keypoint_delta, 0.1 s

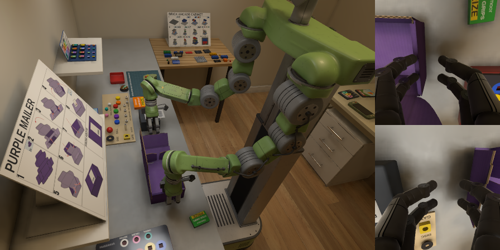R -95 914 927, 9 96 -26, 27 -27 -92, 36, tips 18 -8 147, 18 44 146, -18 44 146, -18 -8 147. L 24 899 512, -1 100 2, 28 3 -96, 34, tips 18 8 147, 18 -42 147, -18 -42 147, -18 8 147. Base. Camera 1767, 7 68 73, 99 -11 0

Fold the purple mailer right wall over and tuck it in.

R501519496500500496497503505i500500499m500499500r500501499 L499510501504499498506502490t500500501i500501501m500500501r500500500 B500500500
